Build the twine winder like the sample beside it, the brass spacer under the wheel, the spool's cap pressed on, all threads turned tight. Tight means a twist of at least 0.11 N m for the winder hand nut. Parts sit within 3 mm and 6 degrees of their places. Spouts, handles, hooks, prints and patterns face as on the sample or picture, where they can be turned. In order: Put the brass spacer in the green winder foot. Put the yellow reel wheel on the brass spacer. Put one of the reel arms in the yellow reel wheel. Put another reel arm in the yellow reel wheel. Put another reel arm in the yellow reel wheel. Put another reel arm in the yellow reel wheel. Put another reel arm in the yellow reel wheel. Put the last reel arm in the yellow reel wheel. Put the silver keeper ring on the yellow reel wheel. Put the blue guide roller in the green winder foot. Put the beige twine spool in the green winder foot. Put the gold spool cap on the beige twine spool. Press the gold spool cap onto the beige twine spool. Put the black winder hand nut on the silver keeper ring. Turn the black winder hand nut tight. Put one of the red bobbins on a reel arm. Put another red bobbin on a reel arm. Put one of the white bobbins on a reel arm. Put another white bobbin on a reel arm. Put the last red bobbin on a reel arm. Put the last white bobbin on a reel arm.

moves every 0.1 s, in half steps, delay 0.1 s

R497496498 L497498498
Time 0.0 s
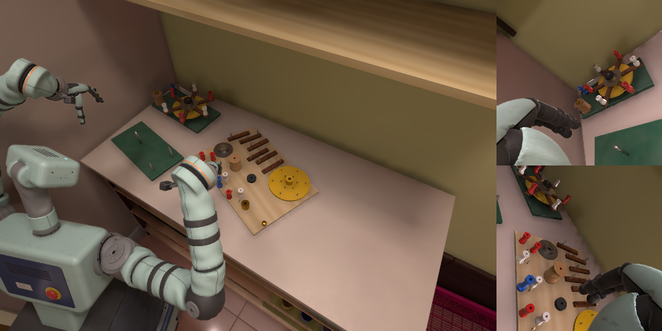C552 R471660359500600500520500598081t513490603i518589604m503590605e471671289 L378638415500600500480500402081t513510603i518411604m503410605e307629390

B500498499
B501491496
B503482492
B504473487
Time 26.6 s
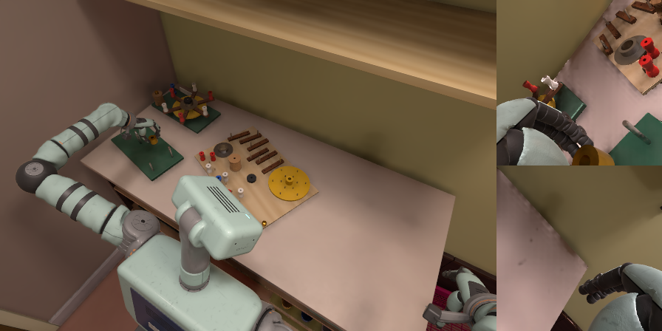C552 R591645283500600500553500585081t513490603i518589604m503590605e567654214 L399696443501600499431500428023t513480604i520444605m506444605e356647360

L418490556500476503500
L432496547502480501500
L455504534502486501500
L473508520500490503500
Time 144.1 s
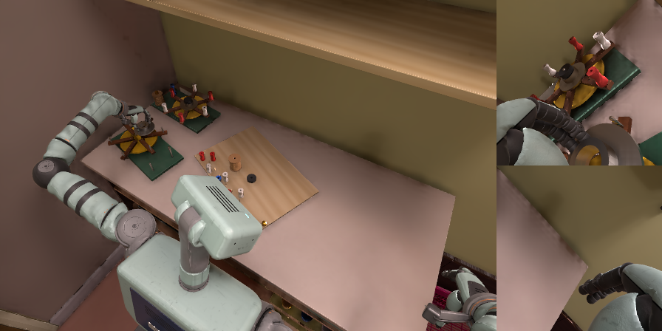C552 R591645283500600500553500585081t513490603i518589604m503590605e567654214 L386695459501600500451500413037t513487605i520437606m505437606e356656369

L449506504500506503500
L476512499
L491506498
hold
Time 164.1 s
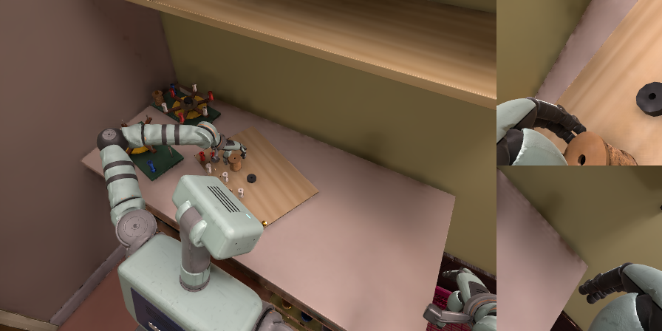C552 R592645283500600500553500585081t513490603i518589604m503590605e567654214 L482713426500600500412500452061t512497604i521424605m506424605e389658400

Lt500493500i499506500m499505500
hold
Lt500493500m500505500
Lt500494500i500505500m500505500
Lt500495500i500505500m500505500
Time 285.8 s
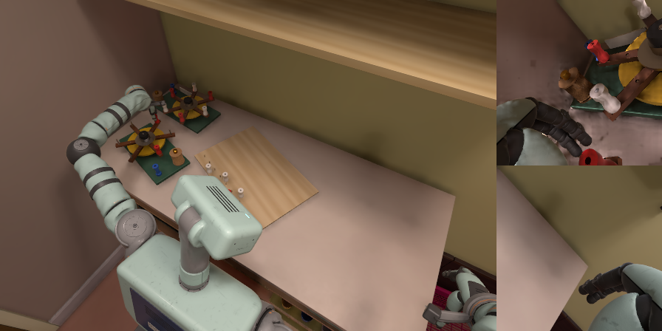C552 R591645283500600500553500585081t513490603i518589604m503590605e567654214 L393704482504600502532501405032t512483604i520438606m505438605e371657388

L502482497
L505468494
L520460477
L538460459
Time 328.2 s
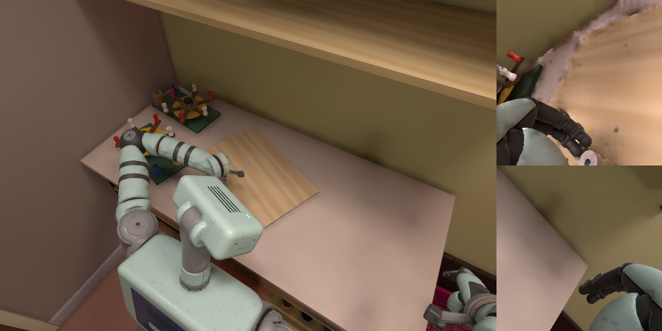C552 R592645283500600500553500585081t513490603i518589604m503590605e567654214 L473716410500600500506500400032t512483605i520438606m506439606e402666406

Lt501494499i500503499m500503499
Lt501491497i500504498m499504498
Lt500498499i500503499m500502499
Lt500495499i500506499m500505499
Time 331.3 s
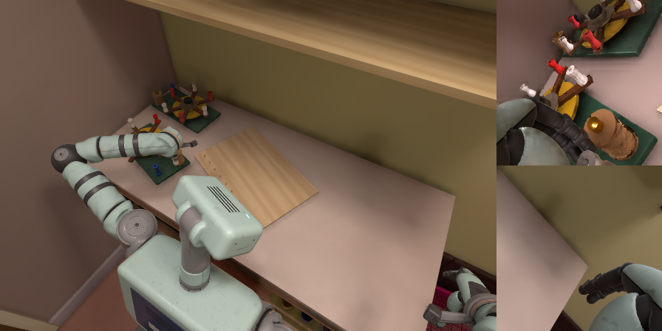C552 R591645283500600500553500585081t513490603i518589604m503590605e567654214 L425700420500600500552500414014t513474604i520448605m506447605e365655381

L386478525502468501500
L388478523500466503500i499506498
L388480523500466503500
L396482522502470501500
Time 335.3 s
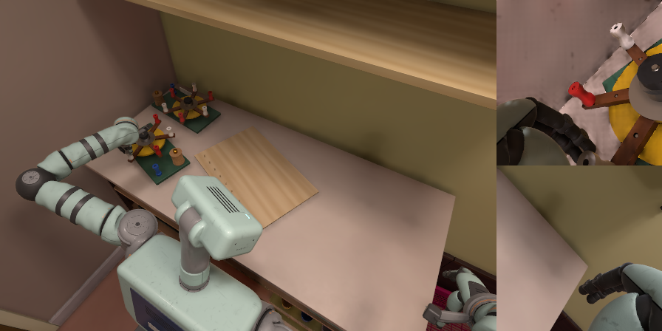C552 R591645283500600500553500585081t513490603i518589604m503590605e567654214 L377704430500600501585501448014t513474604i520449605m506447605e352654358

hold
hold
Lt502490498i499507498
hold
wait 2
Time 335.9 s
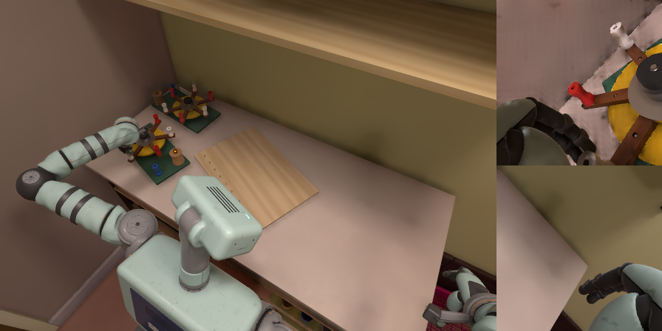C552 R591645283500600500553500585081t513490603i518589604m503590605e567654214 L377704430500600501585501448014t513475605i520449605m506448605e352654358

hold
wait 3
L502496497
hold
L500498497t501489497i499506498m500504499
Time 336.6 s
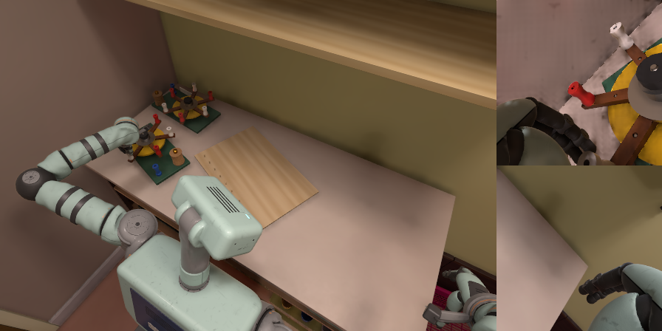C552 R591645283500600500553500585081t513490603i518589604m503590605e567654214 L378704430500600501585501448014t513475605i520449605m506448605e352654358

L498498499
hold
hold
L496498499
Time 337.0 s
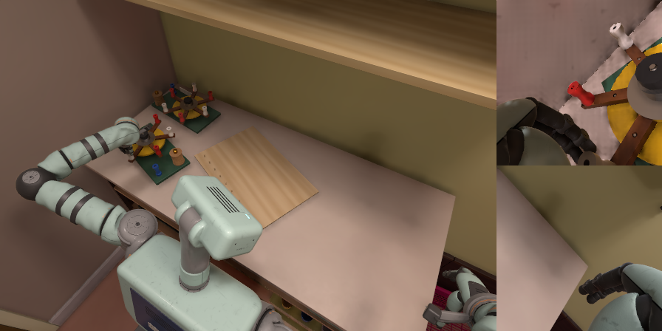C552 R591645283500600500553500585081t513490603i518589604m503590605e567654214 L378704430500600501585501448014t513475605i520449605m506448605e352654358

hold
L494496501
L493496500
hold
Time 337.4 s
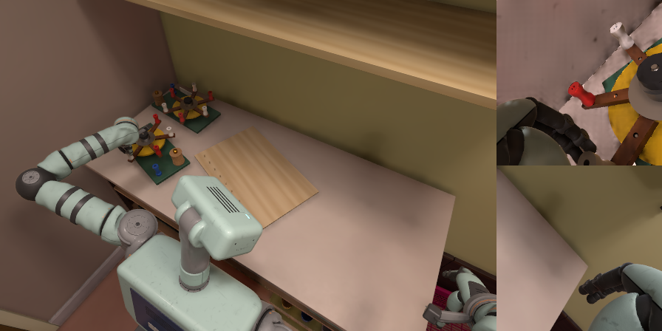C552 R591645283500600500553500585081t513490603i518589604m503590605e567654214 L377704430500600501585501448014t513475605i520449605m506448605e352654358

L498498499
hold
L501498498
hold
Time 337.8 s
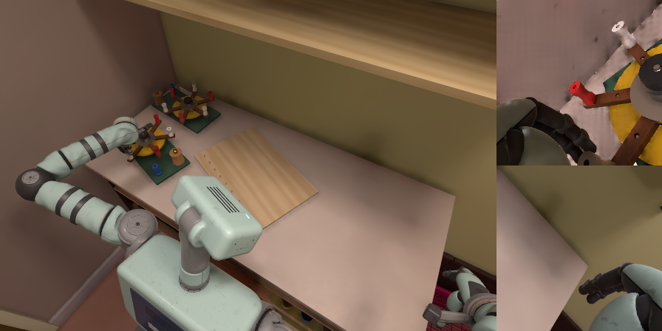C552 R591645283500600500553500585081t513490603i518589604m503590605e567654214 L377704430500600501585501448014t513475605i520449605m506448605e352654358

L502496497
hold
hold
L498498499
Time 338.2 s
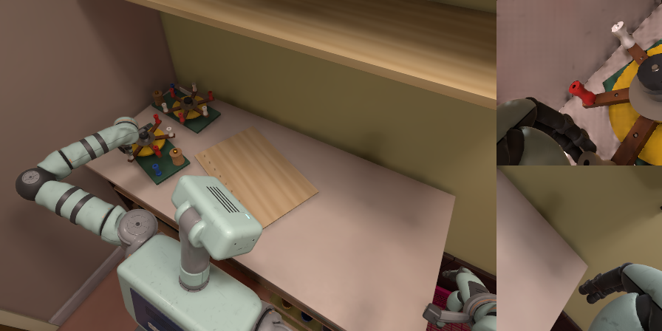C552 R591645283500600500553500585081t513490603i518589604m503590605e567654214 L377704430500600501585501448014t513475605i520449605m506448605e352653358

hold
Lt501492498i499504499m500503499
Lt500497499i500501499m500501499
Lt500501500i500499500m500499500
Lt500501500i500499500m500499500
Lt500502500i500498500m500498500
Lt500502500i500498500m500497500
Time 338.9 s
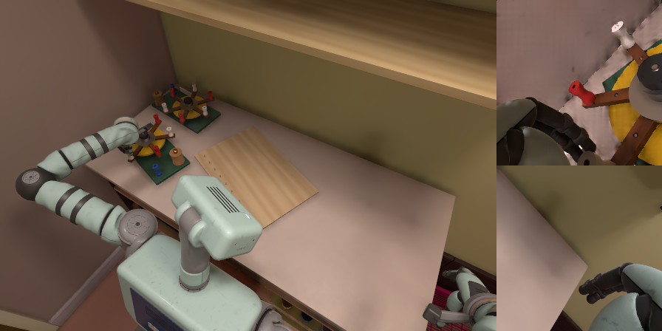C552 R591645283500600500553500585081t513490603i518589604m503590605e567654214 L377704430500600501585501448017t513476605i520448605m506446605e352653358

Lt500505500i500494500m500494500
Lt500509499i500489500m500490500
Lt500513499i500485500m500486500
Lt500516500i500483500m499483500
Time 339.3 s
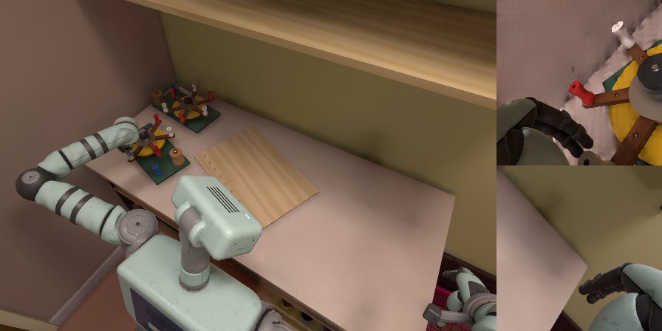C552 R591645283500600500553500585081t513490603i518589604m503590605e567654214 L377704430500600501585501448031t513483605i520440605m506438605e352653358

Lt500515500i500484500m499485500
hold
Lm500496500
hold
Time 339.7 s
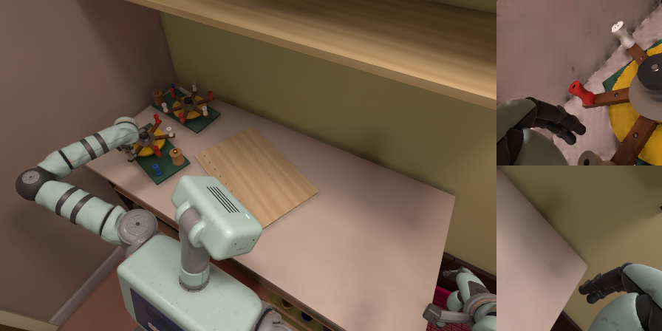C552 R591645283500600500553500585081t513490603i518589604m503590605e567654214 L377704430500600501585501448064t513498605i521422605m505422605e352653358

hold
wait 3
L498494499
L498484499
L500470497
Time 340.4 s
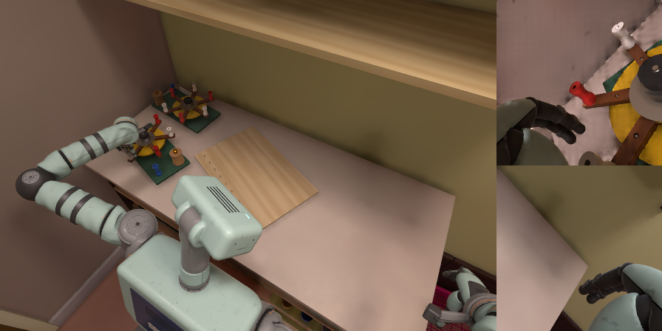C552 R591645283500600500553500585081t513490603i518589604m503590605e567654214 L377703430500600501585501448066t513500605i521421605m505421605e352653358

L500456497
L501444498500502500500
L504436501500510500500
L508432506500520500500e501506506
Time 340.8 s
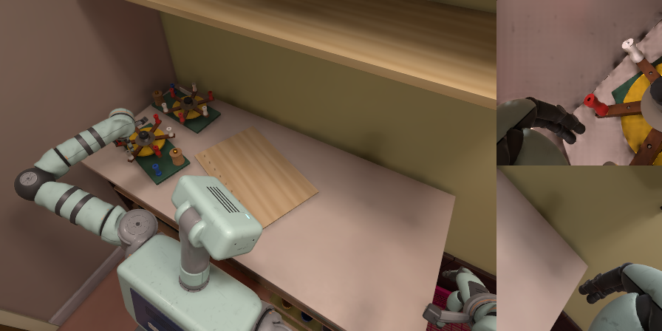C552 R591645283500600500553500585081t513490603i518589604m503590605e567654214 L378693430500600501585501447066t513500605i521421605m505421605e352652357

L514440511500532500500e498512509
L520452513500542500500e498512509
L522458514500544500500e500510507
L520462513500544500500e501510508
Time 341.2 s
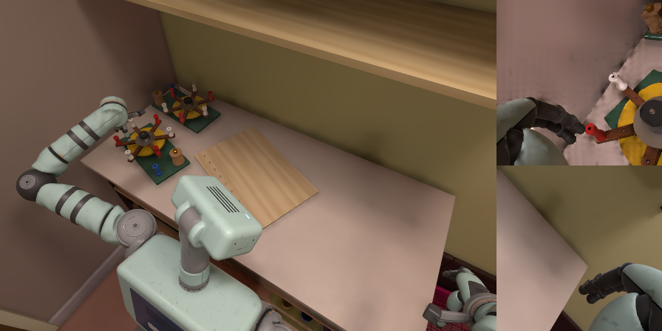C552 R591645283500600500553500585081t513490603i518589604m503590605e567654214 L381681433500600501568501426066t513500605i521421605m505421605e352654358

L520468510500538500500e501510508
L516474509500530500500
L509480504500522500500
L504486501500514500500
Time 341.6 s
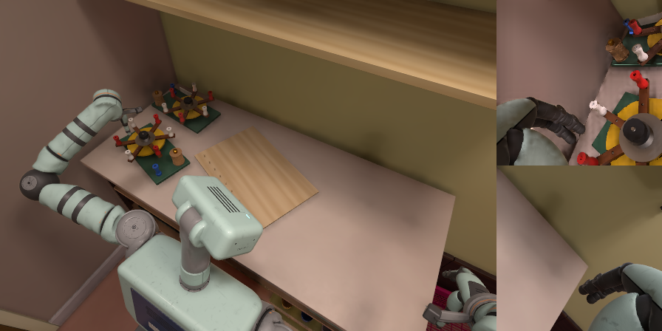C552 R591645283500600500553500585081t513490603i518589604m503590605e567654215 L385675436500600500545500411066t513500605i521421605m505421605e352656360

L503492500
L500496500500502500500
hold
hold
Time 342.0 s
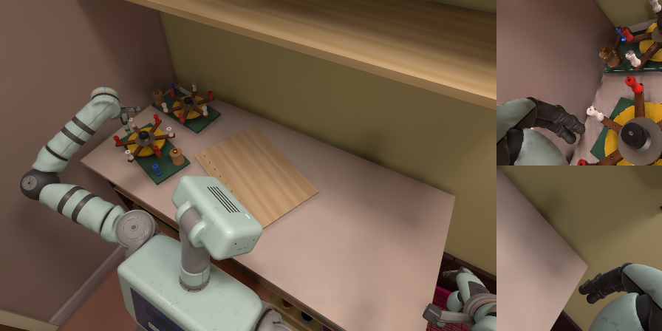C552 R591645283500600500553500585081t513490603i518589604m503590605e567654215 L386674436500600500541500409066t513500605i521421605m505421605e352656360

hold
hold
hold
hold
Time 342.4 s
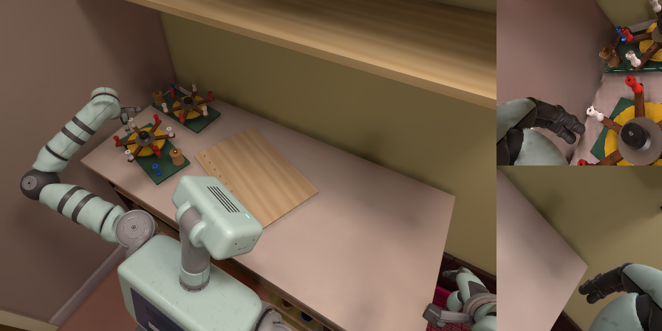C552 R591645283500600500553500585081t513490603i518589604m503590605e567654215 L386674436500600500541500409066t513500605i521421605m505421605e352656360

hold
hold
hold
hold
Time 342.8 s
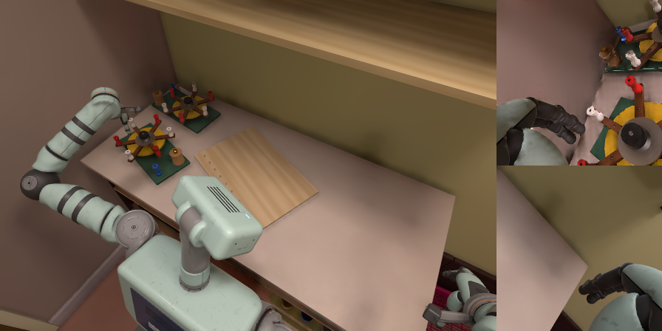C552 R591645283500600500553500585081t513490603i518589604m503590605e567654215 L386674436500600500541500409066t513500605i521421605m505421605e352656360

done
